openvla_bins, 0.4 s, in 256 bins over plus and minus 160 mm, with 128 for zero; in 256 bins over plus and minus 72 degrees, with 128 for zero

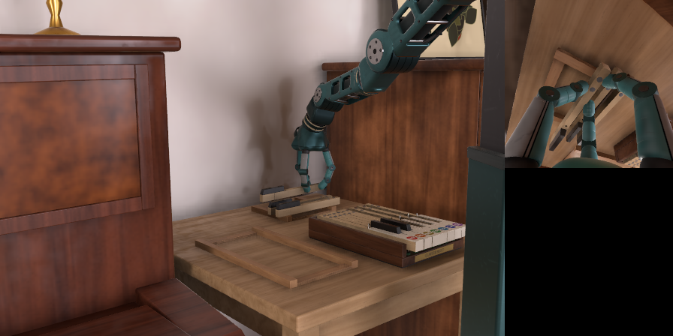R 154 43 1520, 2 98 17, 59 13 -79, 27, tips 0 -9 153, 24 14 153, -25 14 154. Base. Camera 371, -2 -98 -17

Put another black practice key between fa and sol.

131 115 115 125 121 125 22 128 128 128 128 128 128 128 128 128 128 128 128
